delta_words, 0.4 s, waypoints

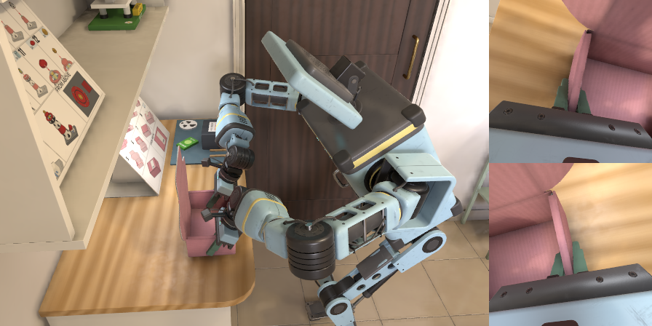R -116 893 1015, -49 87 -3, -6 0 100, 10. L -99 890 806, -50 87 -5, -10 0 99, 10. Base. Camera 915, 0 58 81, 100 0 0

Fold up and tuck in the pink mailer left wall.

R left 1 down 6 away 1 tipleft 1 close 1 L down 21 tipaway 0 close 1 B500500500
